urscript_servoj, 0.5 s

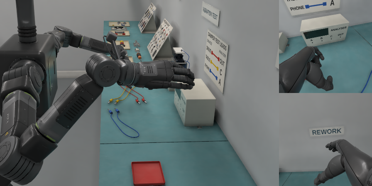R joints 18 72 23 112 -93 59 -134, 453 -377 484, 49 63 -61, 87 -29 39, 96, tips 15 -12 123, 21 106 124, 4 106 125, -13 107 122, -28 104 102. L joints 33 85 -50 86 120 -39 -3, 438 470 136, -1 -50 -87, -99 -10 7, 35, tips 16 -11 116, 16 -79 111, 6 -44 75, -10 -40 66, -22 -39 60. Torso joints 344. Base. Camera 279 -1304 823, 9 92 -37, 100 -9 2
servoj([0.3172, 1.2556, 0.4092, 1.9634, -1.6316, 1.0311, -2.3356]) # right
rq_move(0) # right
set_thumb([0.015, -0.012, 0.123]) # right
set_index([0.021, 0.106, 0.124]) # right
set_middle([0.004, 0.106, 0.125]) # right
set_ring([-0.013, 0.107, 0.122]) # right
set_little([-0.028, 0.104, 0.102]) # right
servoj([0.5756, 1.4886, -0.8644, 1.5061, 2.0898, -0.6780, -0.0532]) # left
rq_move(161) # left
set_thumb([0.016, -0.011, 0.116]) # left
set_index([0.016, -0.079, 0.111]) # left
set_middle([0.006, -0.044, 0.075]) # left
set_ring([-0.010, -0.040, 0.066]) # left
set_little([-0.022, -0.039, 0.060]) # left
set_torso([0.344])
set_base([0.000, 0.000, 0.0000])

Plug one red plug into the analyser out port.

servoj([0.5093, 1.4787, -0.8761, 1.3931, 2.1688, -0.6010, -0.1759]) # left
rq_move(208) # left
set_thumb([0.017, -0.023, 0.106]) # left
set_index([0.017, -0.068, 0.108]) # left
set_middle([0.006, -0.043, 0.075]) # left
set_ring([-0.010, -0.040, 0.067]) # left
set_little([-0.021, -0.040, 0.060]) # left
